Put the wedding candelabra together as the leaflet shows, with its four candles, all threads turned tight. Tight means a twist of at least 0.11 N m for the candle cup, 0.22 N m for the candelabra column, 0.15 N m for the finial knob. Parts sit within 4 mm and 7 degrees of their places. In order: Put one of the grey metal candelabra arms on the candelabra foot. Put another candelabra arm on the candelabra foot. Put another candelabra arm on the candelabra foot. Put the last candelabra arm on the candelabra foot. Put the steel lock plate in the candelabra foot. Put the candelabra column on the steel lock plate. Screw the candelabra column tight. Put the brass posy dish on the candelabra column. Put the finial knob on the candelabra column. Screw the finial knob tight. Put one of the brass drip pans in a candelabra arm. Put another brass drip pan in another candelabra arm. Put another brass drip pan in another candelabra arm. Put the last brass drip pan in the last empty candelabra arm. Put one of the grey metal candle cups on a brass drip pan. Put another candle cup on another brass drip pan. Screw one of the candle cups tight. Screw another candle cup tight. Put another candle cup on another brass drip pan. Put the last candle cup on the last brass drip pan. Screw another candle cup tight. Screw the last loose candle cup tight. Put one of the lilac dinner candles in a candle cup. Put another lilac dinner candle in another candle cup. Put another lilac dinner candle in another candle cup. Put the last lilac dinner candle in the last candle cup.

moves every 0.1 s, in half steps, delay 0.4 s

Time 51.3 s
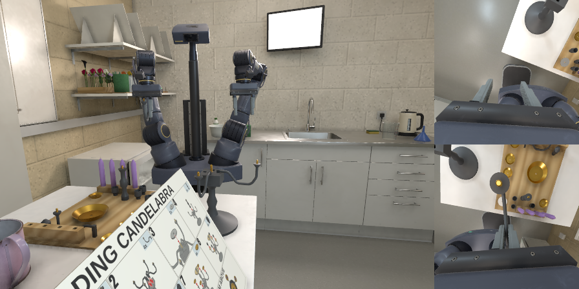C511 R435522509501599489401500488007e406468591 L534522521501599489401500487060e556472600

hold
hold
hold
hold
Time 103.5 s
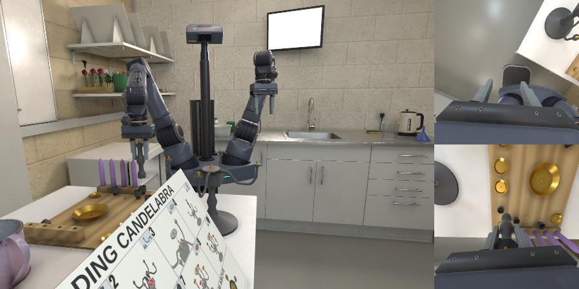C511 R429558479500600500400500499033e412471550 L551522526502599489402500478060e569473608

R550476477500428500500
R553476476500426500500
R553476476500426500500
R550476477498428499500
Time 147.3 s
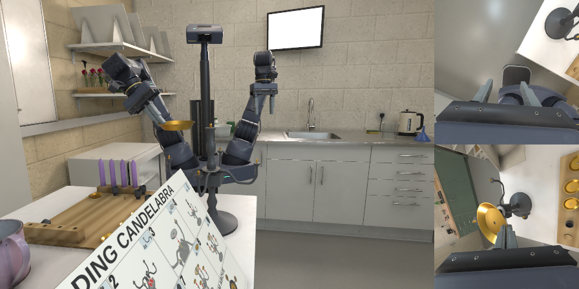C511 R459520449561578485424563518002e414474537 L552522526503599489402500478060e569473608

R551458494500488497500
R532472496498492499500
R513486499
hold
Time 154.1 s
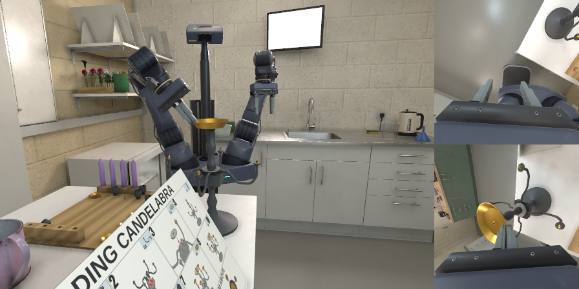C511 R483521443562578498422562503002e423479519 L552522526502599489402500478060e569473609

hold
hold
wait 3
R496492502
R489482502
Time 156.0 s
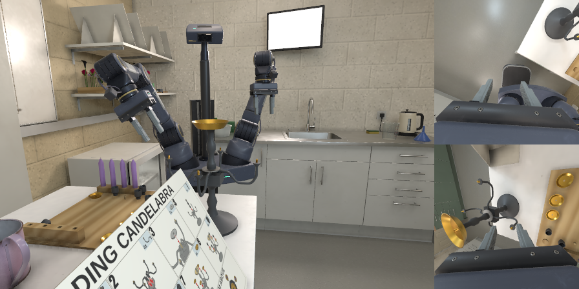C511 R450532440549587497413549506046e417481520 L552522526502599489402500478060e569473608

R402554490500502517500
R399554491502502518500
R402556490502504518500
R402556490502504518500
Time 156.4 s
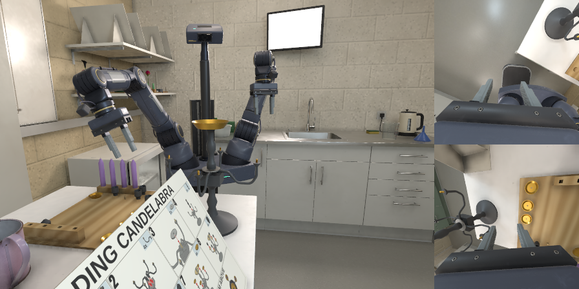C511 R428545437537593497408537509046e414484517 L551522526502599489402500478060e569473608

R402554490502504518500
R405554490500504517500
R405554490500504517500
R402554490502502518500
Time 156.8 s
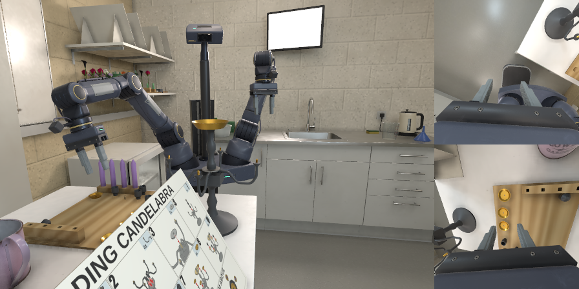C511 R406557434525597498404525512046e410490512 L551522526502599489402500478060e569473609

R404552491502502518500
R414548491500504517500
R431538494501504513500
R453524497501502508500
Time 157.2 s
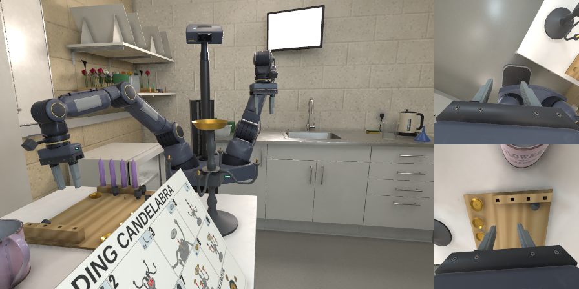C511 R385569431512599499402512514046e406499506 L551522526502599489402500478060e569473609

R476512500501500506500
R492502501
R499498502499500502500
hold
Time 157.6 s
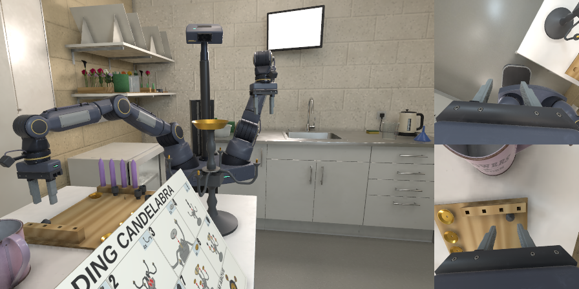C511 R368579429502600500401502517046e402511500 L551522526502599489402500478060e569473609

hold
hold
hold
R505496503
hold
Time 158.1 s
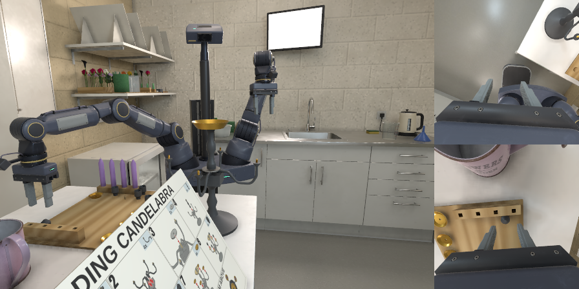C511 R366580429500600500401500517046e401514499 L551522526503599489402500478060e569473609

R503496502
hold
hold
hold
hold
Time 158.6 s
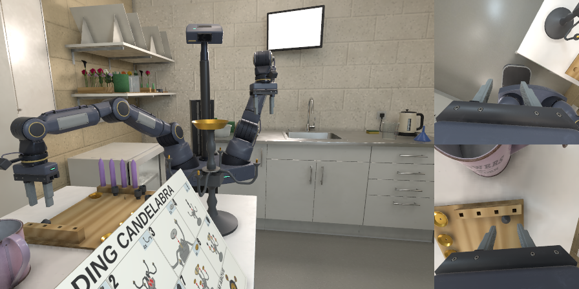C511 R366580429500600500401500517046e401513499 L551522526503599489402500478060e569473609

hold
R502504504
R502510504
R503518502
R503526502499502502500
R502524504
R500514503
hold
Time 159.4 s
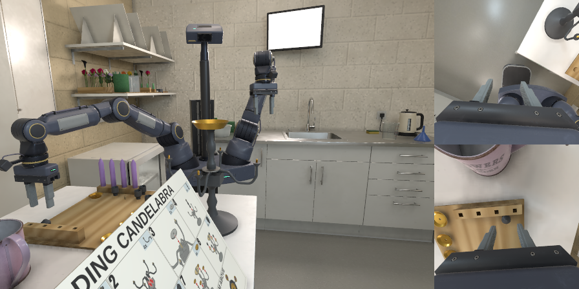C511 R366581429500600500401500517046e401513499 L551522526502599489402500478060e569473609

R502500501
hold
hold
R500498503
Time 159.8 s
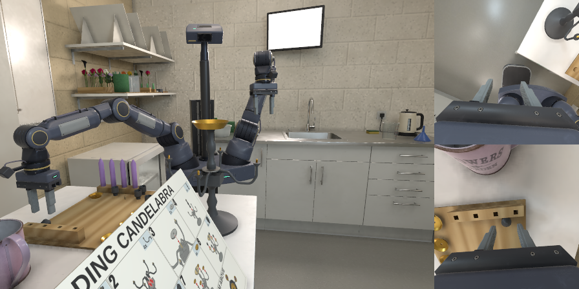C511 R366586429499600500402499517046e401514499 L551522526503599489402500478060e569473609

R500502503
R500504503
R502508504
R502510504
R502508501
R502508501
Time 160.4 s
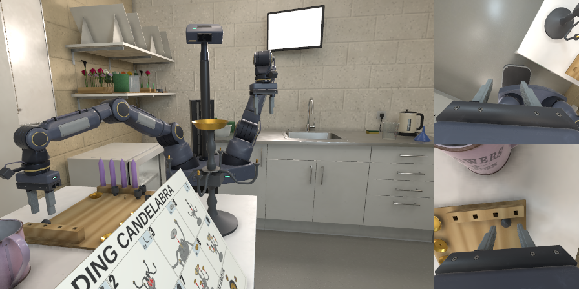C511 R366587429499600500402499517046e401514499 L551522526503599489402500478060e569473609

R500510503
R500510503
R500510503
R500508503
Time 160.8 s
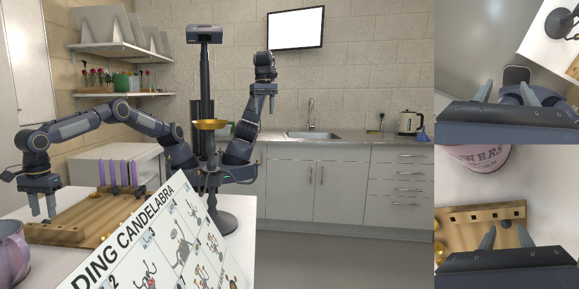C511 R367589429499600500402499517046e401514498 L551522526503599489402500478060e569473609

R500508503
R502508501
R502508501
R500508503
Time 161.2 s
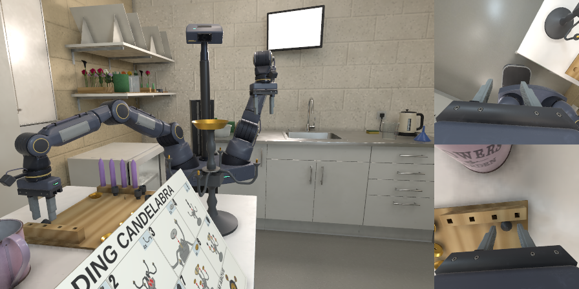C511 R366592429499600500402499517046e401515498 L551522526503599489402500478060e569473609

R500510503
R500510503
R500510503
R500508503
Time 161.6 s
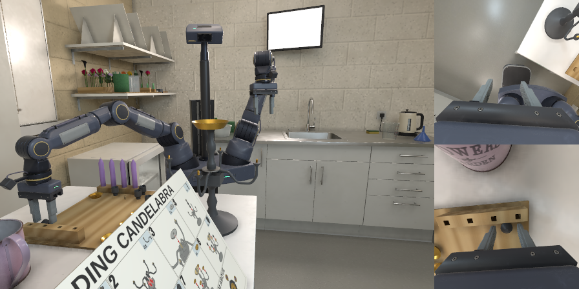C511 R367594429499600500402499517046e400516498 L551522526503599489402500478060e569473609

R502506501
hold
hold
hold
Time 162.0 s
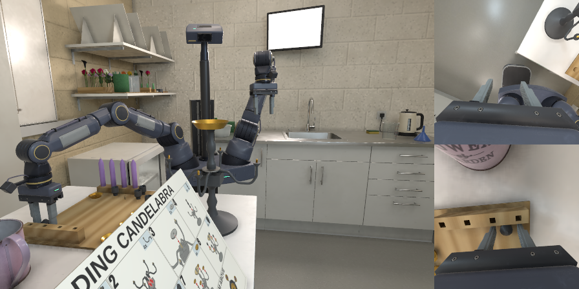C511 R366597429499600500402499517046e400517497 L551522526503599489402500478060e569473609

R500498503498500499460
R500498503500500497460
R502498504501500498460
hold
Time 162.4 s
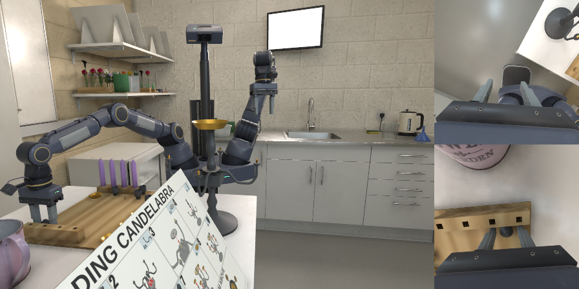C511 R366598429499600500402499517046e400518497 L551522526503599489402500478060e569473609

R502496501499500502461
hold
hold
hold
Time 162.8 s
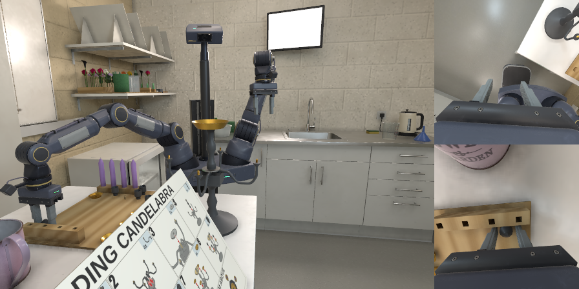C511 R366598429500600500402500517031e400518497 L551522526503599489402500478060e569473609

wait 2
R502486504
R505472506
R519456518500498500500
R536448532500496500500
R553442547497494500500
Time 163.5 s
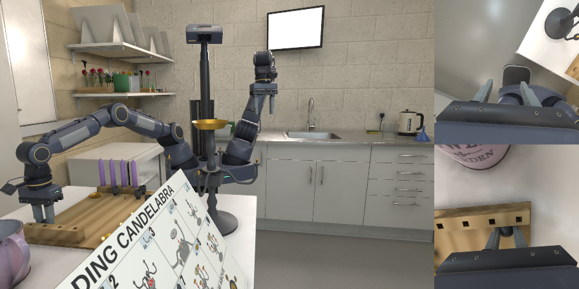C511 R366598429500600500402500517027e400518497 L551522526503599489402500478060e569473609

R568440557497492500500
R571442559498490499500
R571440562498490499500
R570442561498492499500
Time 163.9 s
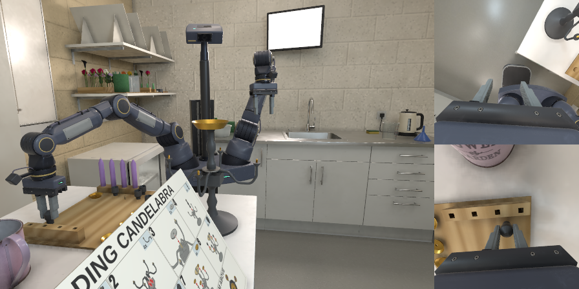C511 R370590433500600500401500516027e402508501 L551522526503599489402500478060e569473609

R571442559498492499500
R571444559498490499500
R571442562500490500500
R570442561500490500500
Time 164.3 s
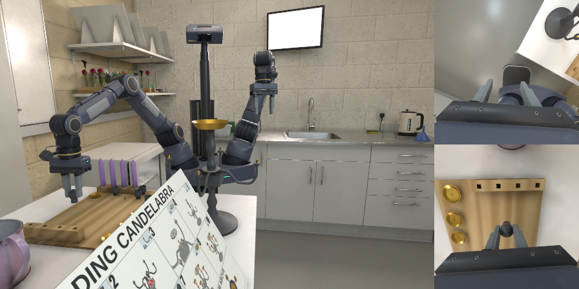C511 R385578445500600497400500509027e407488516 L551522526503599489402500478060e569473608

R571442562498490499500
R571442562498492499500
R571440562497492500500
R570442561498490499500
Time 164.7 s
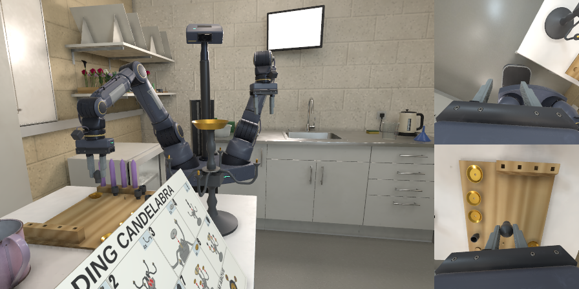C511 R400566458500600495400500503027e412476532 L551522526503599489402500478060e569473608

R571442559498490499500
R573442560498490499500
R571442562498490499500
R568442560498492499500
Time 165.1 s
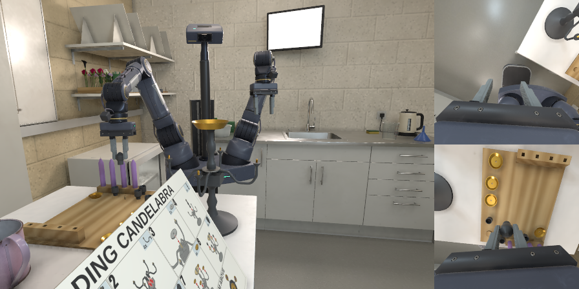C511 R415554471500600493400500496027e413470549 L551522526502599489402500478060e569473608

R569442558498492499500
R571442559498490499500
R571444559498490499500
R566446556498492499500
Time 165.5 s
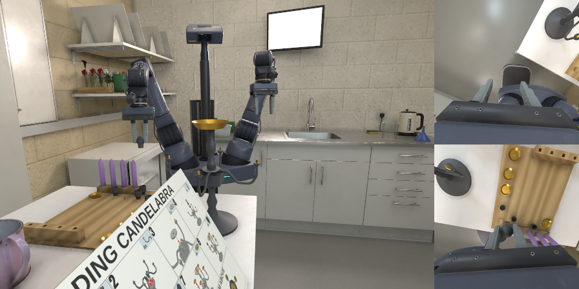C511 R430542484501600491401500488027e412469564 L552522526502599489402500478060e569473608

R559452548498494499500
R542466534501494498500
R527478521501496498500
R513488509
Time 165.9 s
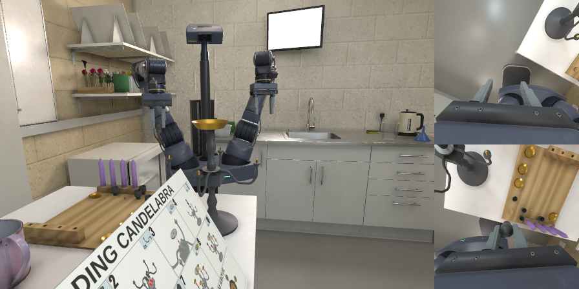C511 R445530497502599489402500482027e409471573 L552522526502599489402500478060e569473608

hold
hold
hold
hold
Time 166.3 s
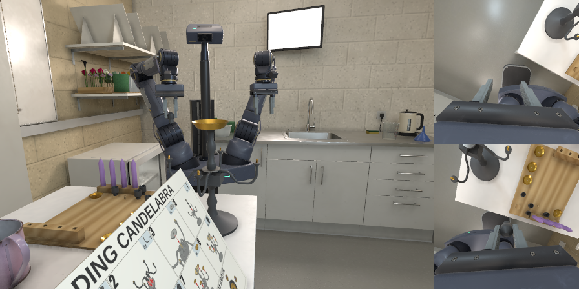C511 R454522505503599488403500478027e407472575 L552522526502599489402500478060e569473608

hold
R497500500
R497502500
hold
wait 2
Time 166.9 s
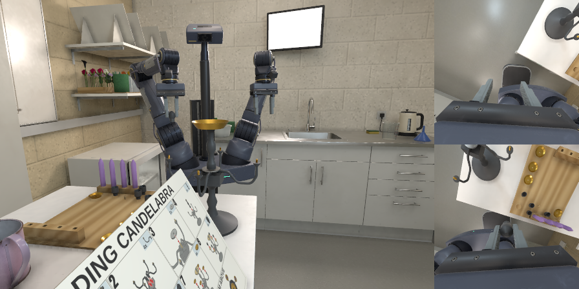C511 R455522505503599488403500478027e407472574 L552522526502599489402500478060e569473608

B501504500
B506515499
B511530498
B515541498
R510498500 B516546498
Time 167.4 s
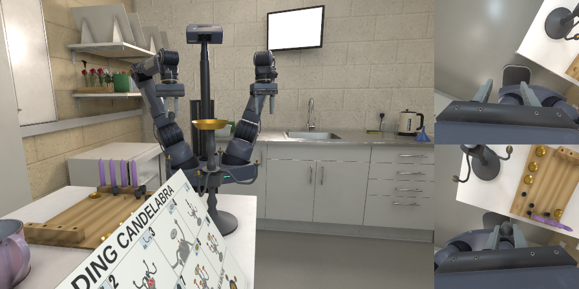C511 R455522505503599488403500478027e407472575 L552522526502599489402500478060e569473608

B515542498
B512533499
B507517499
B504510500
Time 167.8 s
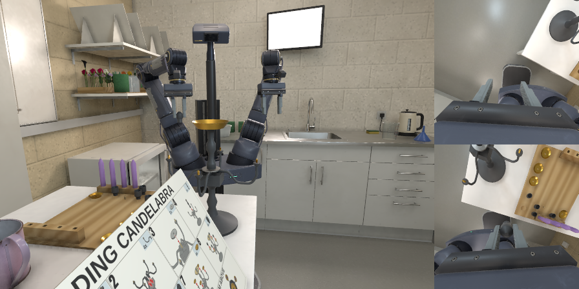C511 R466522503503599488402500478027e419472573 L563522525503599489402500478060e581473607

B508517500
B515531500
B519540500
B520543500
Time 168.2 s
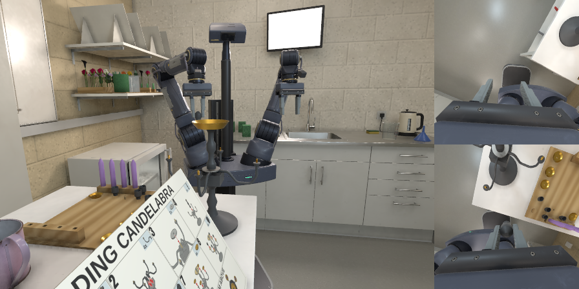C511 R482522501502599488402500478027e434472572 L579522522502599489402499479060e596473604

B516535499
B510522499
hold
hold
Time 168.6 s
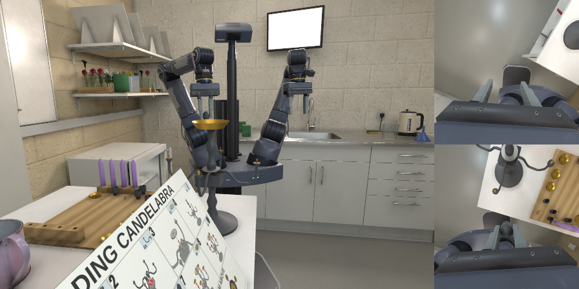C511 R493522499503599488402501479027e446472569 L590522520503599489402500479060e608473601

hold
hold
hold
hold
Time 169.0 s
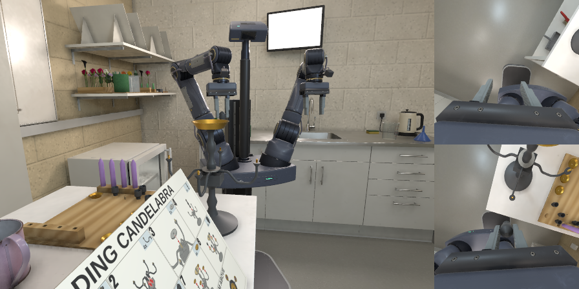C511 R505522496502599488402500479027e458472567 L602522517502599489402500479060e619473599

hold
R499496494500490500500
R498492486500476500500
R495486472502456501500
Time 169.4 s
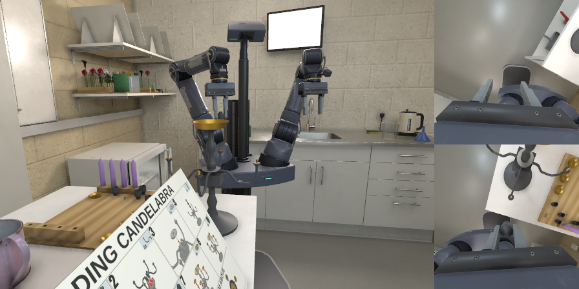C511 R504522496503599488402500479027e457472566 L601522517502599489402500479060e619473599

R493480461502438501500
R495478455503430502500
R495478455503428502500
R493476454500426503500
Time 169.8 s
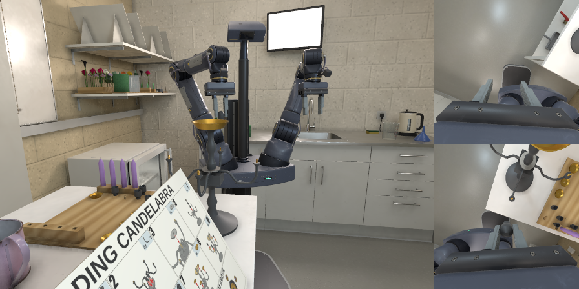C511 R504521495504599489404500471027e458472565 L601522517502599489402500479060e619473599

R492476455500428503500
R492478455500426503500
R492478453500426503500
R490478452499426504500
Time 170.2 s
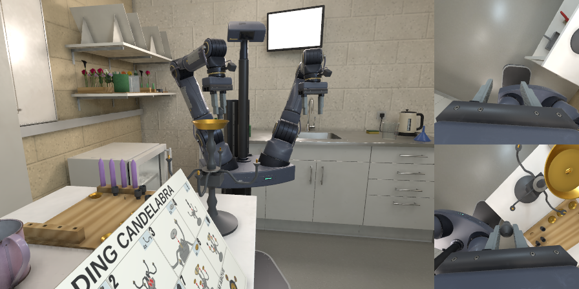C511 R503517485507600494430501428027e460470556 L601522517502599489402500479060e619473599

R490480454498428503500
R490482454498426503500
R492484453498424503500
R491488450498426503500
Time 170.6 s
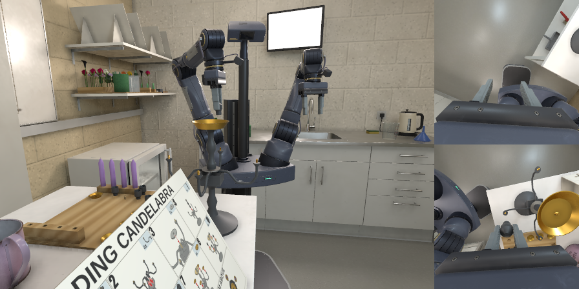C511 R501512475507600499479501402027e464469545 L601522517502599489402500479060e619473599

R489490449498426503500
R491496450498428503500
R491500450496426502500
R492508453496428502500
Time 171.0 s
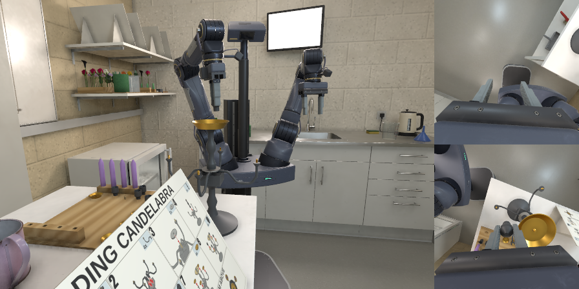C511 R499508464504600501533500406027e468470533 L601522517502599489402500479060e619473599

R491514457496432502500
R495514469497450500500
R495510482497468500500
R497504493497484500500
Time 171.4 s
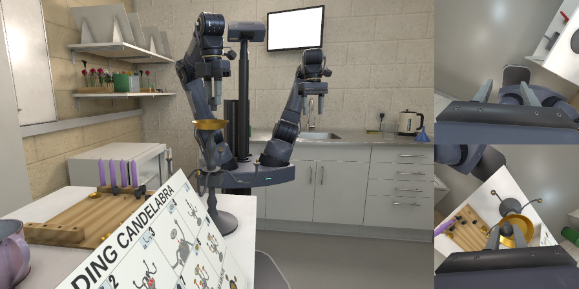C511 R497507452501600502578500437027e472474521 L601522517502599489402500479060e619473599

hold
R500498503500500500500
hold
hold
